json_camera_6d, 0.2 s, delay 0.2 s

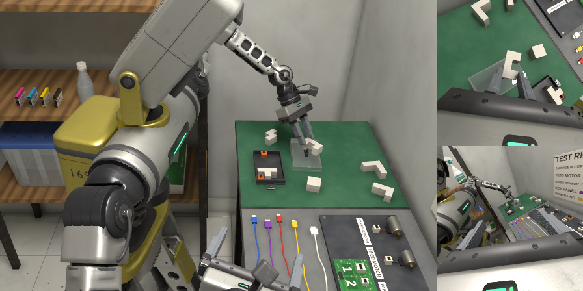R 62 158 688, 30 -42 86, 94 30 -18, 110. L 271 -23 1406, 40 90 16, -71 41 -57, 31. Base. Camera 880, 1 -80 -60
{"right": {"position": [0.062, 0.158, 0.688], "rotation": [0.181, -0.855, -0.486, 0.937, 0.300, -0.178], "gripper": 0.110}, "left": {"position": [0.271, -0.023, 1.406], "rotation": [0.577, -0.117, -0.808, -0.711, 0.415, -0.568], "gripper": 0.031}, "base": [0.000, 0.000, 0.000]}

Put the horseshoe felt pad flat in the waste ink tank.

{"right": {"position": [0.062, 0.158, 0.688], "rotation": [0.182, -0.855, -0.486, 0.937, 0.300, -0.178], "gripper": 0.110}, "left": {"position": [0.188, 0.014, 1.366], "rotation": [0.073, 0.015, -0.997, -0.996, 0.042, -0.072], "gripper": 0.026}, "base": [0.000, 0.000, 0.000]}
